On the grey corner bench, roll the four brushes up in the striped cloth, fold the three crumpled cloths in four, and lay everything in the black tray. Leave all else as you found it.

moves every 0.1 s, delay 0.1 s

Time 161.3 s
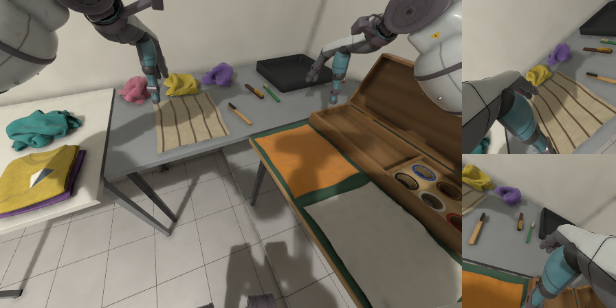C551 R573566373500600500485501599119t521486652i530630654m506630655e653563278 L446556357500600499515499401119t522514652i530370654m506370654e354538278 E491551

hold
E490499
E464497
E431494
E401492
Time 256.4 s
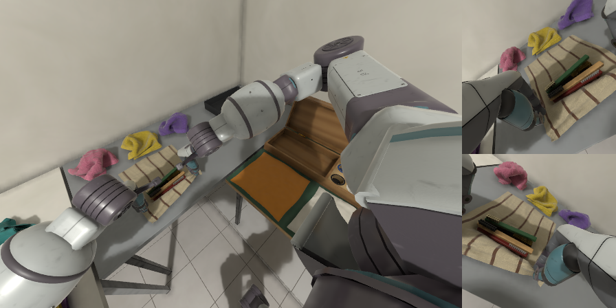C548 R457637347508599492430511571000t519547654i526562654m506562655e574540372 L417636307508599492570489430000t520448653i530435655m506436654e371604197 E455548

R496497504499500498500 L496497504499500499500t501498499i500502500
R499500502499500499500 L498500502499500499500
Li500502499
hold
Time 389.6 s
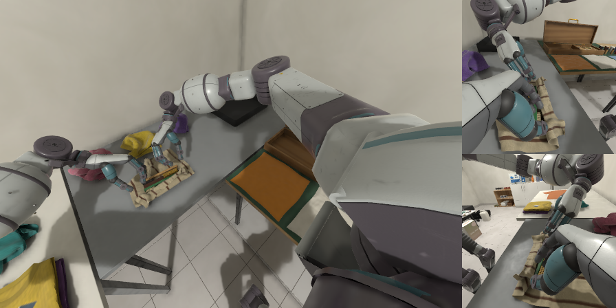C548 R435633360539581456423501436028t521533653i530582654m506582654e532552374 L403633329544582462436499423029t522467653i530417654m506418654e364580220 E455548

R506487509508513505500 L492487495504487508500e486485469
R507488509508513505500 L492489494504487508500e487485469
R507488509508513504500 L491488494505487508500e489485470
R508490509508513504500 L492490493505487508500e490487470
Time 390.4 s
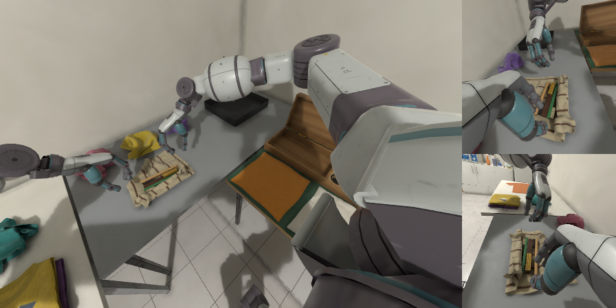C548 R439624368511594468404502472028t521533653i530582654m506582654e563539374 L396624325531595489472498404029t522467653i530417654m506418654e354567193 E455548

R506498504508513503500 L497499494503487507500
R505499502507514501500e518485496 L498498495501486507500
R505499502506514500500e515482496 L498499495500485506500
R506500501506515499500 L499500495500485506500
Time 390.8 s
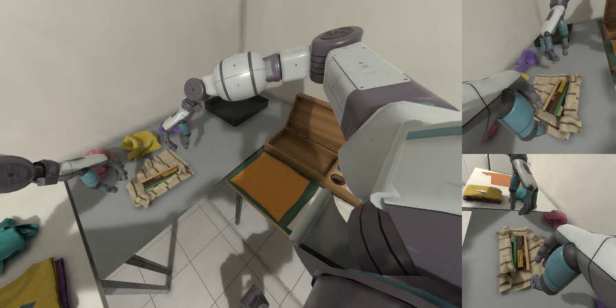C548 R441623370504597476401501489028t521533653i530582654m506582654e570535373 L394623323523597496489499401029t522467653i530417654m506418654e353564188 E455548

R506501500506515499500 L501501494499486506500
R506500499506514499500e511493497 L501501493499486506500
R507500498506514499500e513500497 L501500493499485506500e499497498
R508501497506515499500 L503501493499485505500e500497501
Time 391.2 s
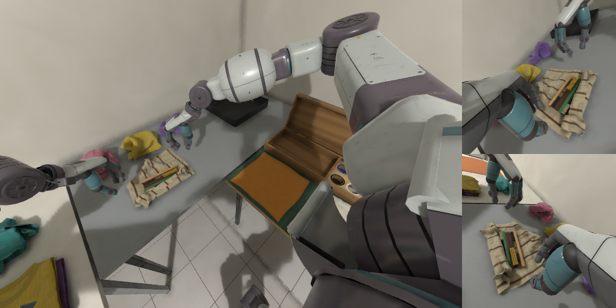C548 R443623370501599484401502511028t521533653i530582654m506582654e575529371 L394623321515599500511498401029t521467653i530417654m506418654e353562185 E455548

R506498498506515500500 L503497495499486506500
R508504496505515499500 L505505492498486505500
R507502496506514499500 L505502493499486506500
R506501496505513499500 L505501494499487505500
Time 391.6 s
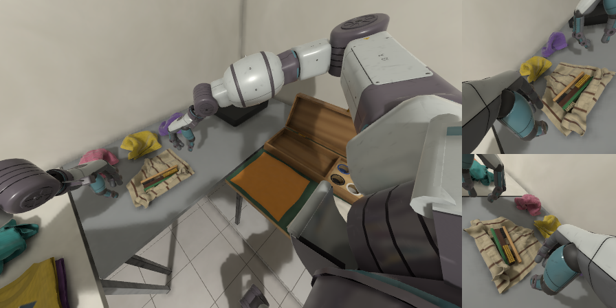C548 R447624369499600493406502535028t521533653i530582654m506582654e580531370 L394624317507600501535499406029t521467653i530417654m506418654e353563186 E455548

R505501496504511499500 L505501494499489504500
R504501496504508499500 L504502496499492504500
R503501497503506499500 L503502497499494503500
hold
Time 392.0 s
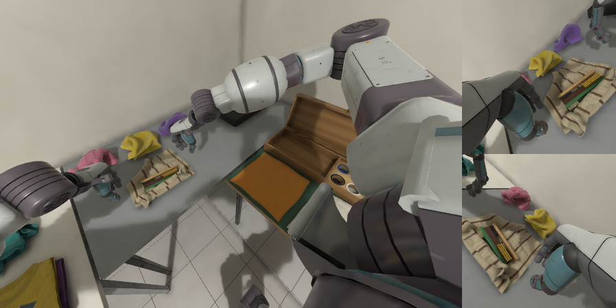C548 R449624368500600499412500548028t521533653i530582654m506582654e581532370 L396624315501600501547500412029t521467653i530417654m506418654e353565188 E455548

R500501500500501500500
hold
hold
R501500499500497500500t500499500i500502500m500502500e501497499 L501500499500503500500t500502500i500498500m500498500
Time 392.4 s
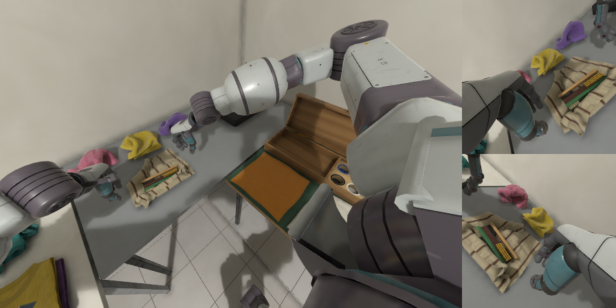C548 R449625368500600500414500550028t521533653i530582654m506582654e581533370 L396624315500600500550500413029t521467653i530417654m506418654e354565189 E455548

R501500497500493500500t500496500i500504500m500504500e501496499 L502501499500507500500t500505500i500495500m500495500
R500499496500489500500 L503501498500511500500t500505500i500495500m500495500
R501503494500486500500 L505505497500513500500e497497491
R499497495501485501500 L504498499501515500500
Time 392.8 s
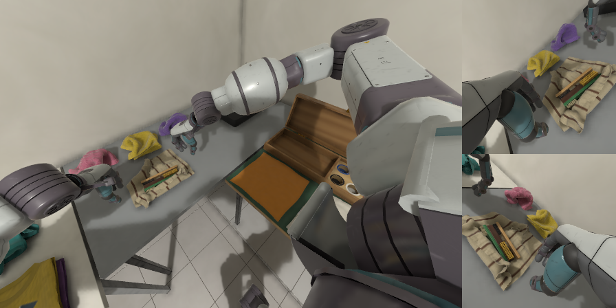C548 R450625366501600500409501542035t521530653i530586654m506585654e581532370 L397626314500600500542500409037t521471653i530413654m506413654e353565188 E455548

R501501494500485500500 L505502498500515500500m500499500
R501501494500485500500 L504503498500515500500
R500501493500485500500e501502500 L505504499500515500500
R500502493499485500500e500504500 L506504499500516499500e499495496
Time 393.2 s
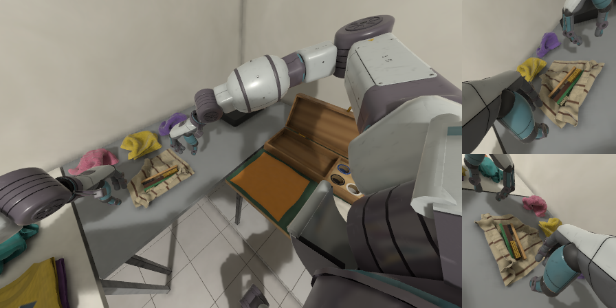C548 R449625364500600501402500521036t521529653i530586654m506586654e582531369 L399626314499600500521501402040t521472653i530412654m506412654e353562184 E455548

R500501493499485499500 L506504499499516499500
R499498494500485500500 L504500501500515500500
R500505491500485500500 L506508498499515500500
R499502492500485500500 L505504499500515500500
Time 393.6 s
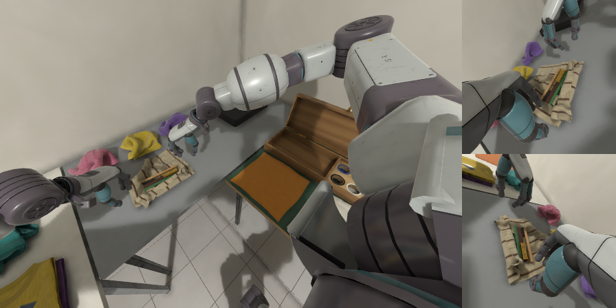C548 R450625360500600501400500496036t521529653i530586654m506586654e581531370 L402628313499600500495500400040t521472653i530412654m506412654e352560183 E455548

R499501493500485500500 L506503500500515499500
R500502492499484500500 L506505500500515499500
R500503492499484500500 L507506500500515499500
R499504492500485500500e490502503 L507506500500515500500e500497507
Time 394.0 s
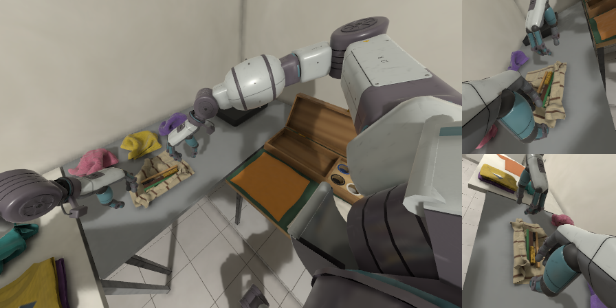C548 R449626357500600500403500476036t521529653i530586654m506586654e580532370 L404629313500600500475500403040t521472653i530412654m506412654e352559184 E455548

R498504491500485500500 L507507501500515500500e500497509
R498504491500485499500 L507508501500515500500e500499509
R499505491500485499500 L507509501500515500500
R499505491500485500500 L507508502499515500500
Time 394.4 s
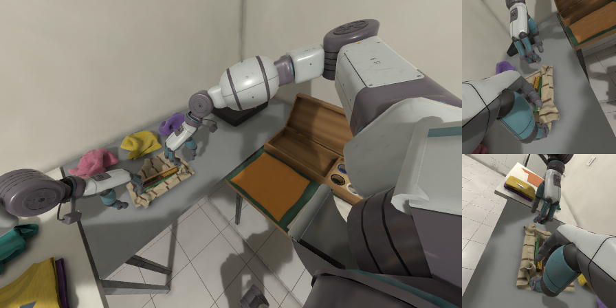C548 R449627354500600500411500455036t521529653i530586654m506586654e576533371 L407632313499600500454500411040t521472653i530412654m506412654e352558187 E455548

R498505491500485500500 L508509502499515500500
R499506492500486500500 L508508502500513500500
R498504493500489500500 L506508501500511499500
R499503494500492499500 L504506501500509499500
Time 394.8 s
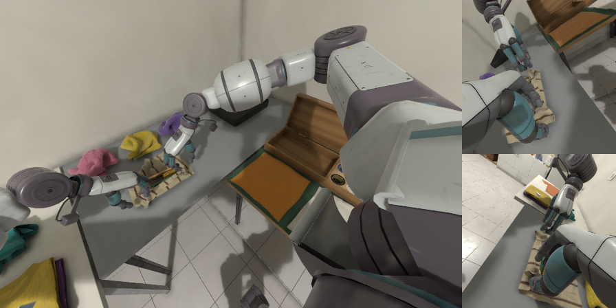C548 R448630350500600501423500437036t521529653i530586654m506586654e571536372 L410636314499600500436500423040t521472653i530412654m506412654e353560191 E455548

R499502496500494499500 L503504501500506500500
R500502498 L502502501
R500501499499499500500 L501501500500501500500
hold
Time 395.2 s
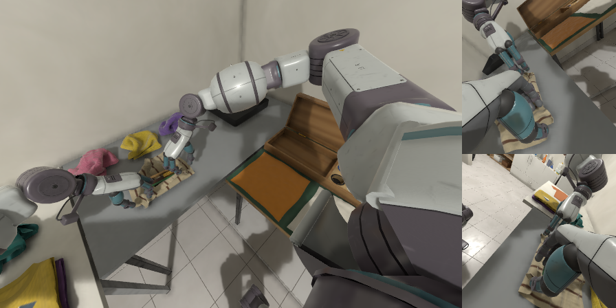C548 R448631348500600501429501430036t521529653i530586654m506586654e569538373 L412638314500600500429500429040t521472653i530412654m506412654e353563194 E455548

hold
R500502500e499497500 L500502500
R500506501 L500506500
R500510501 L501510499499500500500
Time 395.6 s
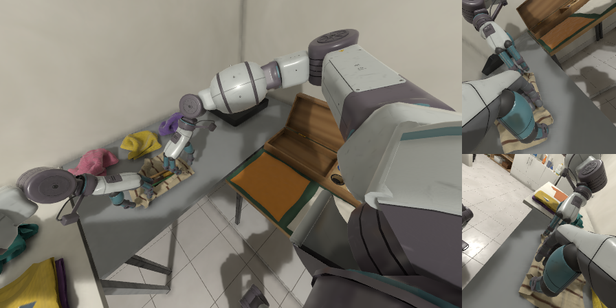C548 R448631348500600500429500430036t521529653i530586654m506586654e568538373 L412638314500600500429500430040t521472653i530412654m506412654e353563194 E455548

R500514500 L501513499
R499513500 L500513500
R500513500 L500513500e501504502
R500512500 L500512500e500502502
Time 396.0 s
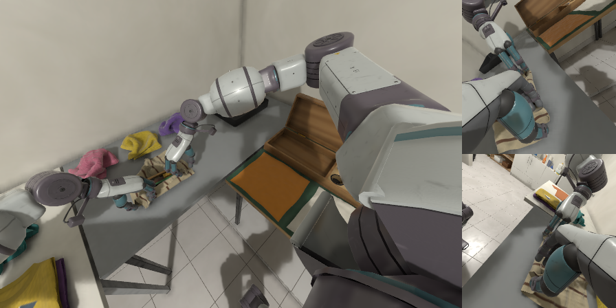C548 R448636348500600500429500430036t521529653i530586654m506586654e567540374 L412643314500600499429500430040t521472653i530412654m506412654e354565194 E455548

R500510501 L500509500
R500508500 L501508500
R499506500e499500500 L500508499
Re499498500 Lm500498502
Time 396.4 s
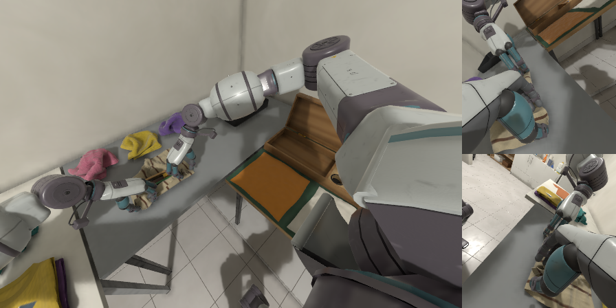C548 R448640348500600500429500430036t521529653i530586654m506586654e566542374 L412646314500600500429500430039t521472653i530412654m506413653e354566195 E455548

Lm500497503
Lm500496503
hold
Lm500495503
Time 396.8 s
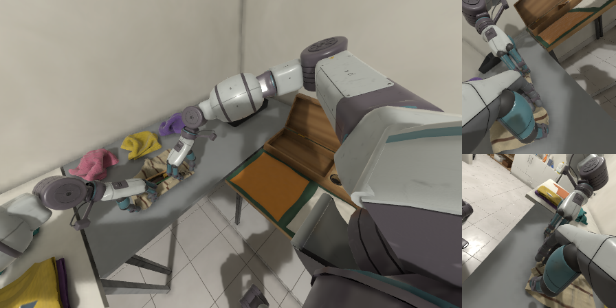C548 R447642349500600500429500430036t521529653i530586654m506586654e565542374 L412647314500600501429501430039t521472653i530412654m506414653e354567195 E455548

hold
R499500501 Lm499495504
Lm499494504
L500507499
Lm500493503
hold
Lm500492504
Rt500505500i500498500m500497500 L500508499499500501500
Rt500506500i500496500m500495500 L500508498501500502500m499491504
Rt500506500m500495500 L500508497503499504500
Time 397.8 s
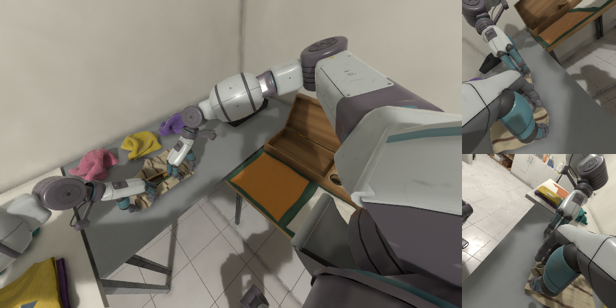C548 R447642349500600500429500430035t521530653i530586654m506585654e565542374 L412647315500600502429501430039t521472653i530412654m506414654e354567194 E455548

R499501501t500505500i500496500m500495500 L501509497506499505500m499490504
Rt500504500i500496500m500495500 L501509497508499506500
Rt500504500i500496500m500495500 L501509497509500507500
Rt500504500i500496500m500495500 L501509498508500506500m500490503
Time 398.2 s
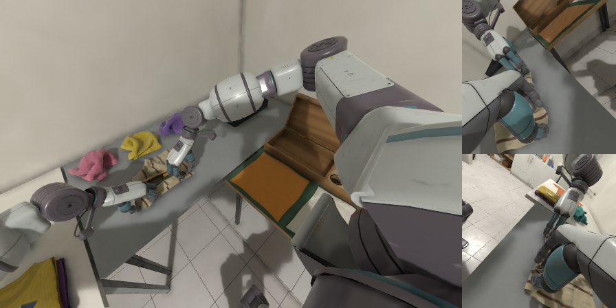C548 R447642349500600500429500430021t521538653i530581654m506578655e565542374 L412647314493599512430504429039t521472653i530412654m505413655e354567190 E455548

Rt500504500i500496500m500495500 L501509498507500505500
R500501502t500505500i500496500m500495500 L501508499505499504500
Rt500505500i500496500m500495500 L501507499503499504500
R500501501t500505500i500496500m500495500 L500507499501500503500
